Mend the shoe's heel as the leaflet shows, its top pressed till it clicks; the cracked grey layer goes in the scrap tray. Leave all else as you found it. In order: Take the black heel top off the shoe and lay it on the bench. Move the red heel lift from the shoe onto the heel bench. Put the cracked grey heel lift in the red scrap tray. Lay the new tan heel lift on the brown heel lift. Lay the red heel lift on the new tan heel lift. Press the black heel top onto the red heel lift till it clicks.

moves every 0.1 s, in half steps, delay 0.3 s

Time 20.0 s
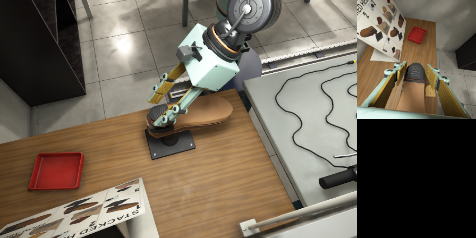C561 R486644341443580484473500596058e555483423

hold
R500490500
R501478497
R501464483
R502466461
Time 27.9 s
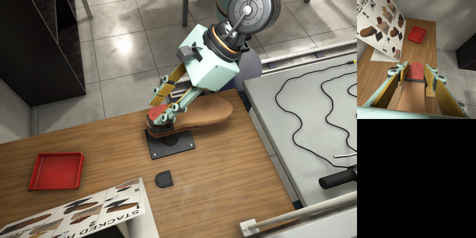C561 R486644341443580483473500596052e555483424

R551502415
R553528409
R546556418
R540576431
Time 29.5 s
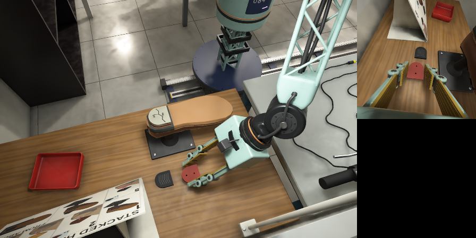C561 R510689308442580484474500596052e569526390

hold
R498502501500500500514
hold
hold
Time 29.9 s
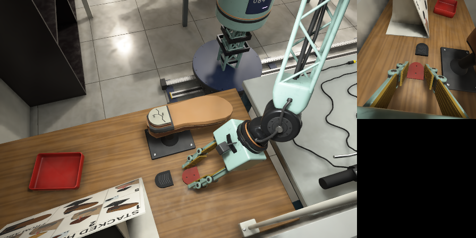C561 R510693308443580484473500596052e568529389

R500502500
hold
hold
hold
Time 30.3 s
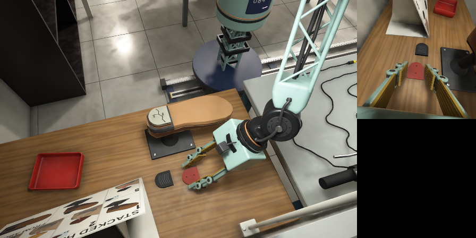C561 R510694309443580483473500596064e568529389

hold
R500484500500500500507
R500464500
R500432500
R500410500
R499394503
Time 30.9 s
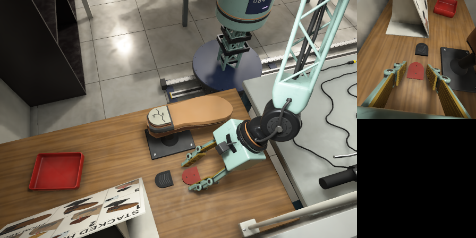C561 R510693309443580484473500596067e568528389

R496390505
R490390511
R487392517
R481394526
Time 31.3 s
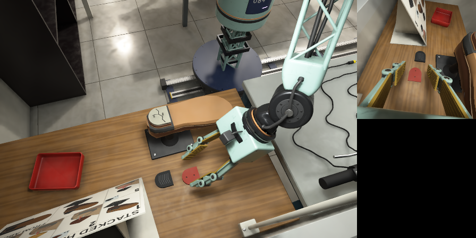C561 R510675309443580483472501596074e569515396

R472400536
R459410548503502501500
R450424561
R443448575
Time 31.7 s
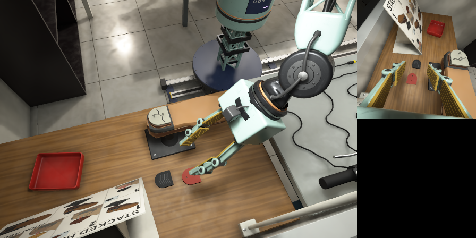C561 R508653312443580482472501596074e569499407

R438470582
R437496581
R443516575
R458528554
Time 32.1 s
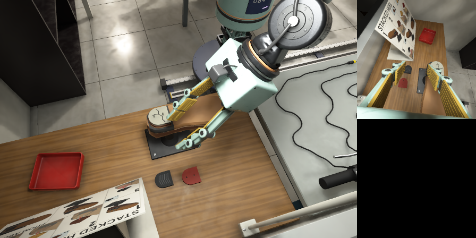C561 R498637324443580483472501596074e564485420

R478530530
R491520512
R498508504
hold
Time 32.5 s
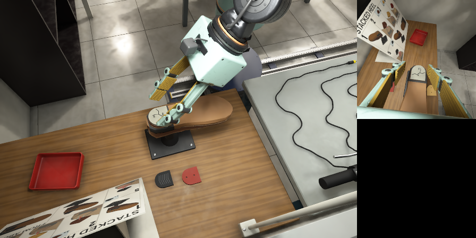C561 R487638339443580482472501596074e557480426

hold
R500512500
R500524500
R500532500
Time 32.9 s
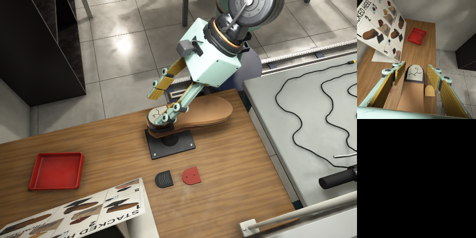C561 R486641341443580484473500596074e556481425

R500530500
R500520500
R500512500
R501504502
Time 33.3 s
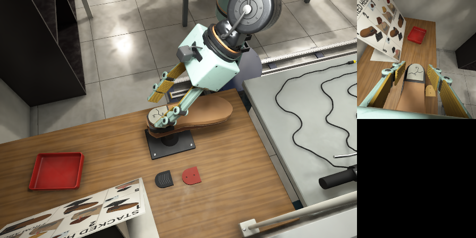C561 R486645341443580484473500596074e555484423

hold
hold
R500500500500500500473
hold
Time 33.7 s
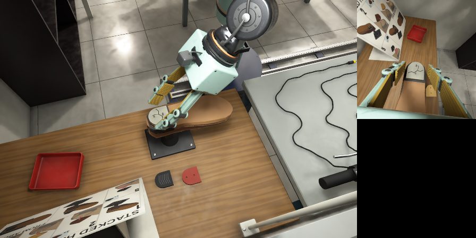C561 R486648341442580484473500596074e555485421

hold
hold
R500500500
hold
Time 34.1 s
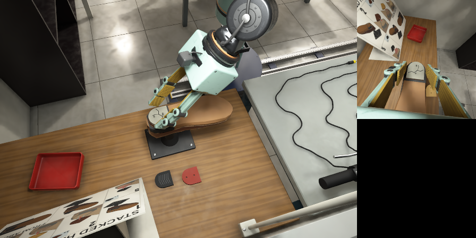C561 R486648341443580484473500596059e555485421

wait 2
R500486500
R500472500
R498460501
R492460498
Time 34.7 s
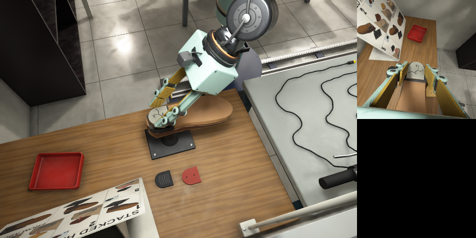C561 R486648341443580484473500596055e555485421

R465466489502494499500
R435476481503488498500
R409494474502478496500
R399504468499468498500
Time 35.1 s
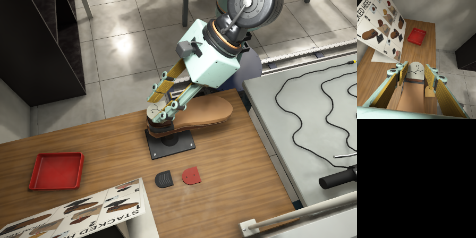C561 R485640340443580484472500596055e555481425

R397512469496462500500
R402520471495460503500
R409526474495460503500
R413528473495460503500
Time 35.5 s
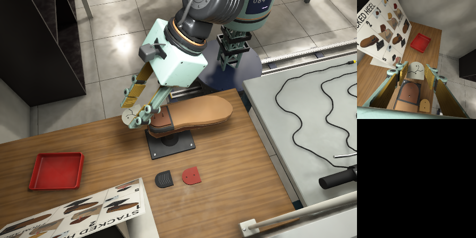C561 R466639334448582477456497590055e544483427

R416530474494460501500
R419532475493460500500
R421534473493462500500
R420534472493460500500
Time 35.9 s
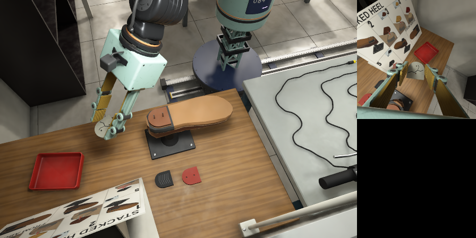C561 R448645329455581463433497575055e528489429

R421538471493460500500
R420540472495460499500
R414540466495460499500
R419554475496460498500
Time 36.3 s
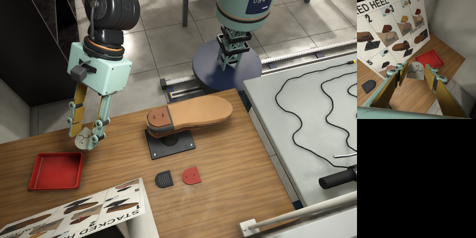C561 R432653324466579449416499554055e511499431

R420558472496462498500
R423564474497464499500
R430570477498470501500
R439570481498478501500
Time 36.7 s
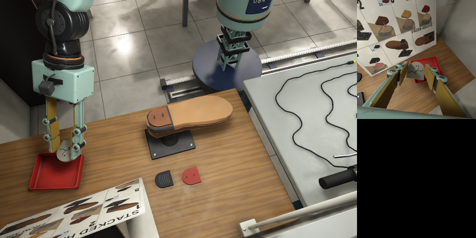C561 R416664319483580442404500529055e493515432

R460560485497488502500
R476544491497496502500
R492524498
hold
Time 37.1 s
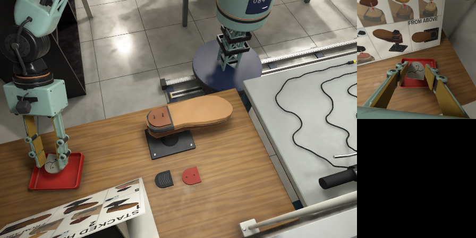C561 R402678315496581442400501509055e478540431

R503502501
hold
hold
hold
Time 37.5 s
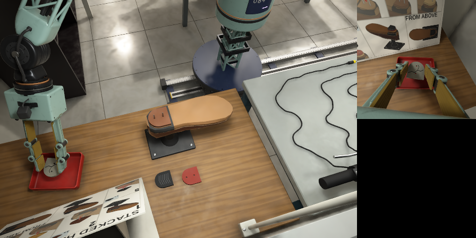C561 R400682314495580440400500508055e475547430

R500514500500498500500
R498530501
R497540499
R498538501
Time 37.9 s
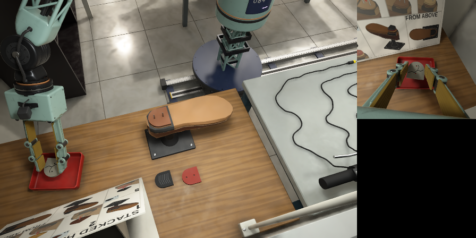C561 R400682314495580441400500508055e475547430

R500530500
R500522500
R500514500
R500508500500500500514
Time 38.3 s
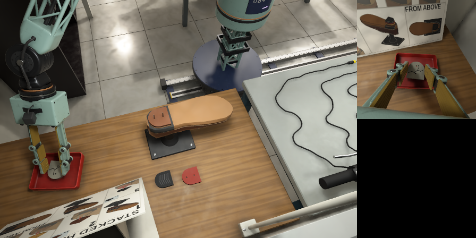C561 R400690314496581441400500507055e474553429

R500504500
hold
hold
hold
